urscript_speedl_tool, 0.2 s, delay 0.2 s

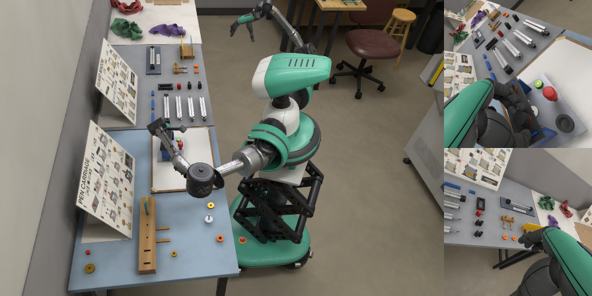R 167 957 1682, 0 100 -1, -92 0 38, 96, tips 15 -12 123, 21 106 124, 4 106 125, -13 107 122, -28 104 102. L -180 1189 1125, 0 100 -1, 0 -1 -100, 29, tips 15 -25 124, 24 -68 125, 7 -69 125, -10 -41 63, -21 -40 57. Base. Camera 1286, 5 73 68, 100 -6 0

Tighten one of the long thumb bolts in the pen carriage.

speedl(in_tool([0.000, 0.000, 0.000, 0.00, 0.00, 0.00]), a=5) # right
rq_move(0) # right
set_thumb([0.000, 0.000, 0.000]) # right
set_index([0.000, 0.000, 0.000]) # right
set_middle([0.000, 0.000, 0.000]) # right
set_ring([0.000, 0.000, 0.000]) # right
set_little([0.000, 0.000, 0.000]) # right
speedl(in_tool([0.005, 0.002, -0.001, -0.02, 0.01, -1.61]), a=5) # left
rq_move(178) # left
set_thumb([0.000, 0.000, 0.000]) # left
set_index([0.000, 0.000, 0.000]) # left
set_middle([0.000, 0.000, 0.000]) # left
set_ring([0.000, 0.000, 0.000]) # left
set_little([0.000, 0.000, 0.000]) # left
set_base([0.000, 0.000, 0.00])
